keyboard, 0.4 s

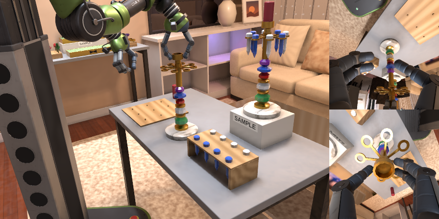R 34 211 1033, -2 100 -1, -100 -2 8, 40, tips 0 -30 145, 12 27 147, -12 26 147. L -153 269 1070, 31 94 -15, 43 0 90, 36, tips 0 27 129, 12 -26 131, -12 -26 131. Base. Camera 538, -3 39 92, 100 7 0

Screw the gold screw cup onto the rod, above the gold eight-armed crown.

R> q23 x5 thumb 0 -2 0 index 0 -5 0 middle 0 -5 0
